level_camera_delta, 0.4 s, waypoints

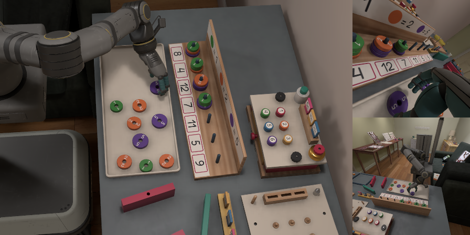R 17 1187 818, 0 100 0, 50 0 -87, 50, tips 13 8 104, 18 71 105, 4 71 105. Base. Camera 1226, 5 86 51, 100 -6 0

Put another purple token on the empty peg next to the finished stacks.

R499515501500500500496t500504500i500497500m500497500 B500500500
